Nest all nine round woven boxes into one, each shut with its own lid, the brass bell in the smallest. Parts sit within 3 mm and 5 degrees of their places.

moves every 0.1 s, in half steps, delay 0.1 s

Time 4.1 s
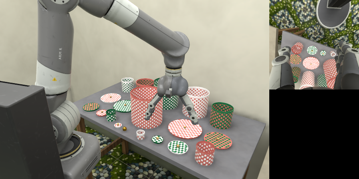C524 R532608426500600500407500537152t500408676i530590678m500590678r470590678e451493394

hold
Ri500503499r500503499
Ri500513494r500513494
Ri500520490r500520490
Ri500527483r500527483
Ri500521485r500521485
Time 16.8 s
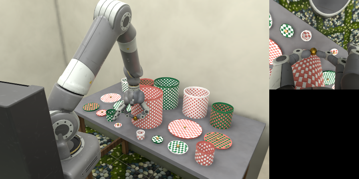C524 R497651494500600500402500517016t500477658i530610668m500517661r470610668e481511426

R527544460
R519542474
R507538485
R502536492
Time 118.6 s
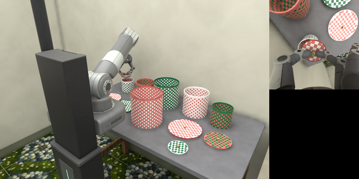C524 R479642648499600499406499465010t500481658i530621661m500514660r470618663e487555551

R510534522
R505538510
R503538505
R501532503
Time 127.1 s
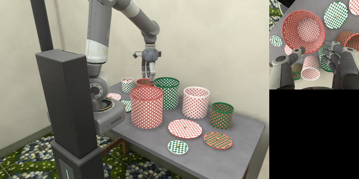C524 R520610543500600500489500599059t500458676i530540678m500540678r470540678e467493474

R503520497
R503512499
R501504498
hold
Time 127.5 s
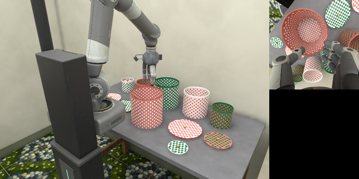C524 R521613542500600500489500599059t500458676i530540678m500540678r470540678e469494474

hold
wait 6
R501486503
R504472506500502500500
R518468523500512500500
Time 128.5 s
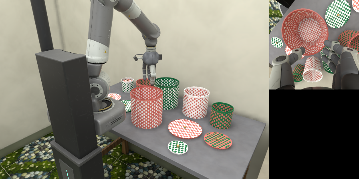C524 R521611542500600500489500599059t500458676i530540678m500540678r470540678e468493474

R532476544500522500500
R547496563499530502500
R553512576499534502500
R557518579500536500500
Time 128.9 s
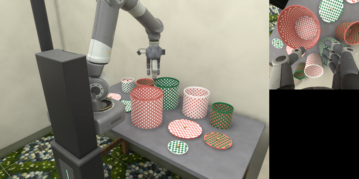C524 R528607551500600500505500600059t500458676i530540678m500540678r470540678e479496477

R557518579501536498500e584542546
R557516579503536499500e575546549
R557518579503536499500e562548556
R552520575501534498500
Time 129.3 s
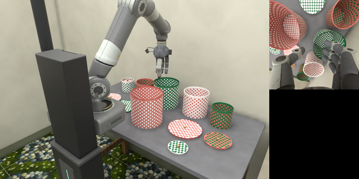C524 R542611571499600499536501593059t500458676i530540678m500540678r470540678e502509491

R546520567501532498500
R535528549503524497500
R524536529503512497500
R512532514503506499500
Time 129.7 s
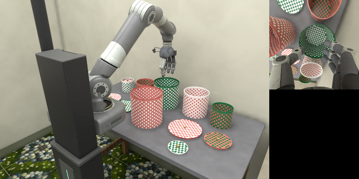C524 R551617583499600499555501584059t500458676i530540678m500540678r470540678e509518501

R502524507
R500516500
R501508498
hold
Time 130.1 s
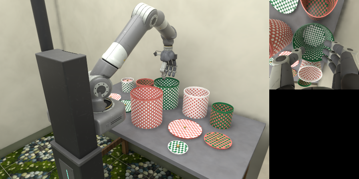C524 R552622585499600500556500583059t500458676i530540678m500540678r470540678e511519502

hold
hold
hold
R500500500
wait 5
R498514499
R496530499499498497500
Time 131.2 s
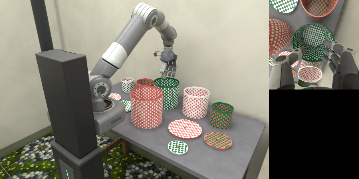C524 R552622585500600500556500583059t500458676i530540678m500540678r470540678e511519502

R498548499
R498558499500500500500
R501566498
R501566498e525526508
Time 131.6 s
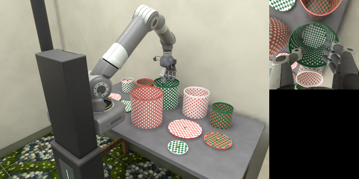C524 R552634585500600499556500583059t500458676i530540678m500540678r470540678e514523505

R498564499
R500558500
R500544500
R498530499
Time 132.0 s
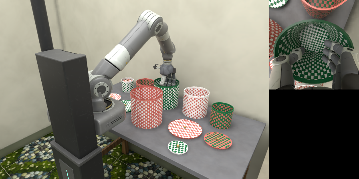C524 R552648584500600499556501583059t500458676i530540678m500540678r470540678e518529507

R500514500
hold
R500500500
hold
Rt500488501i500512501m500513501r500512500
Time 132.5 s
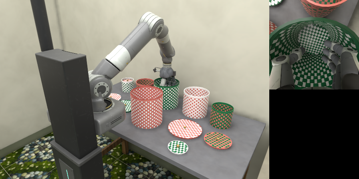C524 R552651585500600500556500583059t500458676i530540678m500540678r470540678e518529508

Rt500477500i500515501m500515501r500515501
Rt500478499i500515500m500515500r500515500
Rt500481498i500516499m500515499r500516499
Rt500476496i500516499r500516499
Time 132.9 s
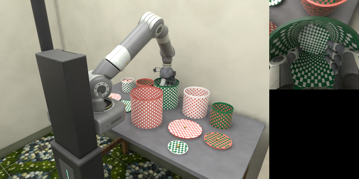C524 R552651585500600500556500583091t500443677i530551679m500558678r470552680e518529508

Rt500476496i500516499r500516499
Rt500476495i500516499r500516498
Rt500476494i500516498r500516498
Rt500476494i500516498
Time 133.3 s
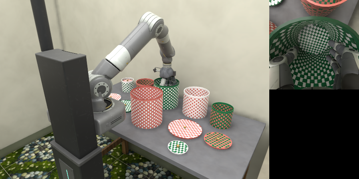C524 R552651585500600500556500583107t500434678i530557681m500564678r470559681e518529508

Rt500476494i500514498r500512498
hold
hold
hold
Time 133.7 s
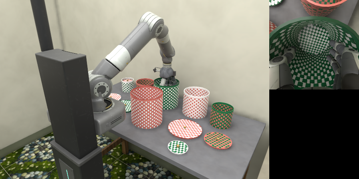C524 R552651585500600500556500583115t500426678i530559682m500564678r470559681e518529507

R500486500
R500470500
R499450497
R497436495
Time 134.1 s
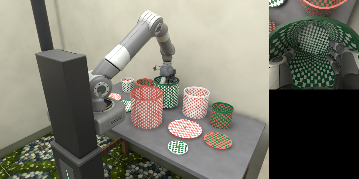C524 R552645584500600500556500583116t500425678i530559682m500564678r470559681e516526506

R491420489
R485406481
R481400473e463450459
R480400471e461454458
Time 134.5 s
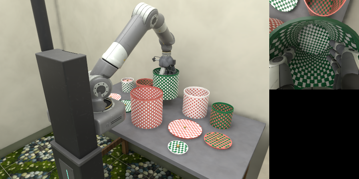C524 R549625580501600500556499583116t500425678i530559682m500564678r470559681e509516499

R480400471e456456461
R476400469
R470406457
R463418446
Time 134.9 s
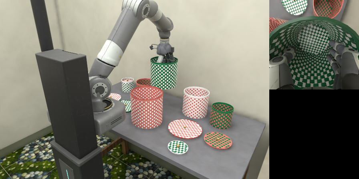C524 R543603573501600501556499583116t500425678i530559682m500564678r470559681e497505489

R454434435
R447450424
R442468419
R439482413
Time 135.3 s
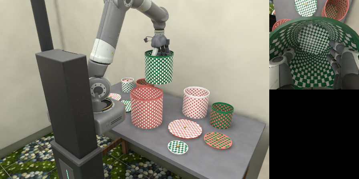C524 R532592557501600501556499583116t500425678i530559682m500564678r470559682e476495478

R440492412
R441496414
R447500424
R455508437
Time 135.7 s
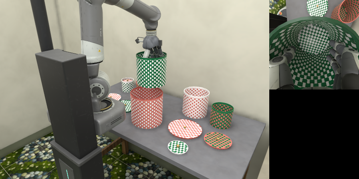C524 R519590538501600501555499583116t500425678i530559682m500564678r470559682e450492472

R470522455
R484532472
R492532487
R497526495
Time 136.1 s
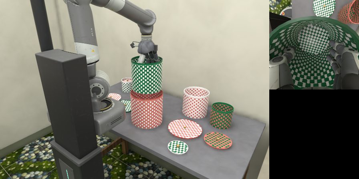C524 R514596531501600500556500583116t500425678i530559682m500564678r470559682e444493471

R498516499
R500508500
hold
hold
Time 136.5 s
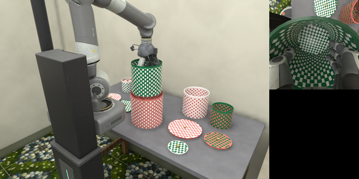C524 R514599531500600500556500583116t500425678i530559682m500564678r470559682e445492471

hold
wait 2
R498514499
R497528501
R499540502
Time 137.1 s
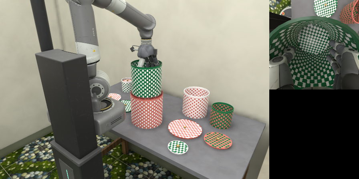C524 R514602531500600500556500583116t500425678i530559682m500564678r470559682e447492472

R500546500
R500556500
R500564500
R500568500
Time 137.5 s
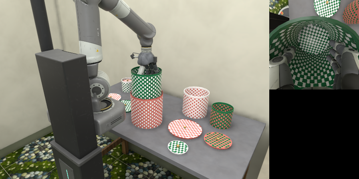C524 R514615531500600499556501583116t500425678i530559682m500564678r470559682e455492473

R500568500
R500566500
R500566500
R501568498e568512509
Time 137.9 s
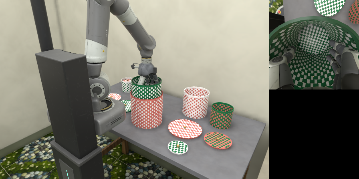C524 R514630532500600499556501583116t500425678i530559682m500564678r470559682e469494476

R501566498
R500564500
R497558501
R500542500
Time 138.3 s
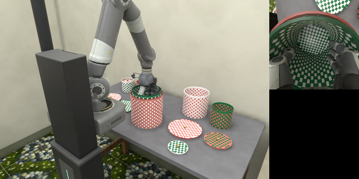C524 R514645532500600499556501583116t500425678i530559682m500564678r470559682e484498479

R501524498
R501512498
R500506500
hold
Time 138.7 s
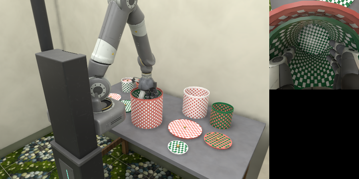C524 R514649531500600500556500583116t500425678i530559682m500564678r470559682e487499481

hold
hold
R500500500
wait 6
R498504499
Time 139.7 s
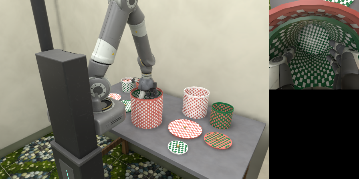C524 R514649531500600500556500583116t500425678i530559682m500564678r470559682e487499481

R498508499
R500506500
R500502500
hold
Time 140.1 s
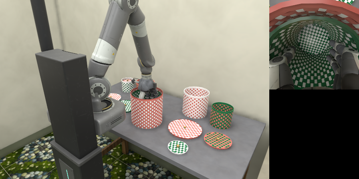C524 R514650532500600500556500583116t500425678i530559682m500564678r470559682e488499481

hold
Rt500511500i500486500m500485500r500485500
Rt500512500i500484500r500484500
Ri500487500
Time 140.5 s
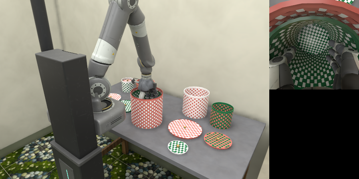C524 R514650531500600501556499583104t500429678i530553682m500556678r470553682e488499481

Ri500494500
hold
hold
Ri500499500
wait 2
R500486500
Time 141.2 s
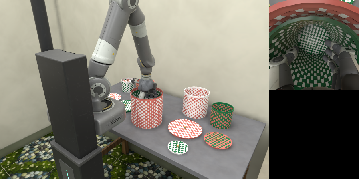C524 R514650531500600500556500583090t500436678i530543682m500549678r470544682e488500482

R500470500
R500454500
R500442500
R500428500
